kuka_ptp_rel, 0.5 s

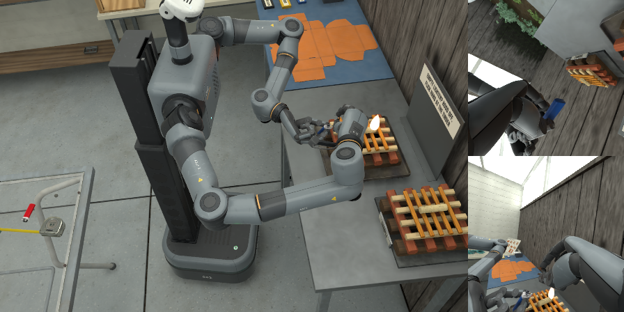R joints 46 75 -34 85 -24 70 137, 530 -184 1229, -25 70 -67, 50 68 53, 0, tips 16 38 124, 25 60 124, 6 45 64, -14 43 56. L joints 75 35 -90 124 -19 -70 -16, 497 -135 1130, 98 -4 22, -6 91 42, 6, tips 16 -32 123, 24 -54 125, 6 -55 124, -14 -43 56. Torso joints 663. Base. Camera 430 -1026 2100, -16 61 -77, 99 14 -9

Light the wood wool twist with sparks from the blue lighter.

R: PTP_REL {A1 -7.32, A2 -0.36, A3 0.67, A4 5.97, A5 -0.68, A6 -4.94, A7 -4.25}
L: PTP_REL {A1 -0.64, A2 -1.18, A3 -0.58, A4 -1.12, A5 -4.11, A6 -0.79, A7 4.12}
L: GRIP(0.0)
